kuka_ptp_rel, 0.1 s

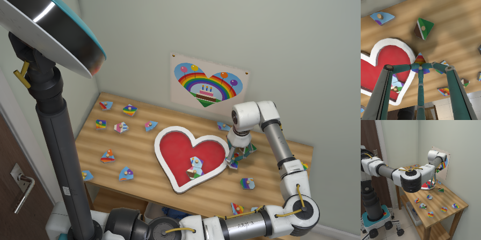R joints 98 73 -87 99 -90 93 -11, 509 -381 74, 1 0 -100, -80 -60 0, 8, tips 0 -11 198, 8 5 198, -9 5 198. Torso joints 257. Base. Camera -310 -299 1472, 56 9 -82, 19 -98 2

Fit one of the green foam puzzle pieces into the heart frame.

PTP_REL {A1 0.26, A2 -1.09, A3 -0.45, A4 1.82, A5 -0.01, A6 -0.23, A7 11.47}
GRIP(0.0)
